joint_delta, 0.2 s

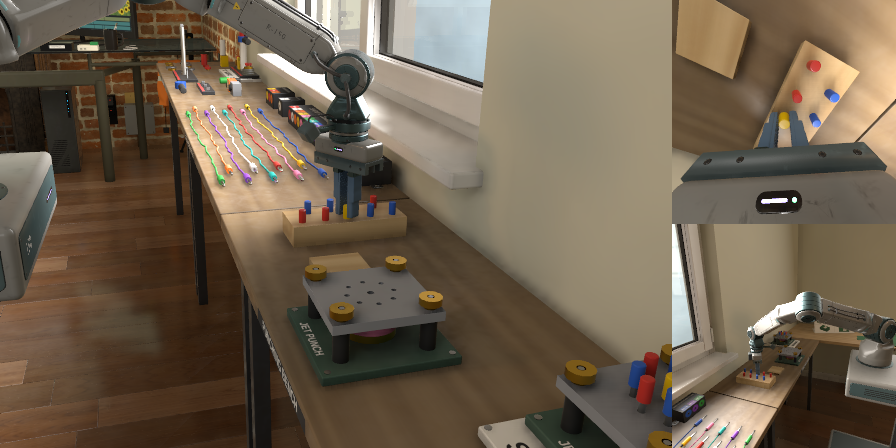R joints -47 69 -56 85 63 60 122, 631 142 54, 0 0 -100, -54 84 0, 15. Torso joints 529. Base. Camera 327 -883 428, 25 90 -35, 96 -26 2

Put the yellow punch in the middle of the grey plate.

R500500500500500500500485 B500500500
